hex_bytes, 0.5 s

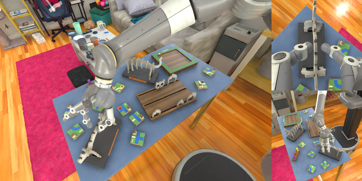R -183 482 221, -29 82 -50, -93 -13 34, 19, tips 0 -22 176, 30 112 167, 0 20 178, -30 110 169. Camera 638, -3 77 63, 100 4 0

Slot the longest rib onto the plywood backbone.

79E73554C5E0808B4DD6680080080080087579780080080080087F7A6
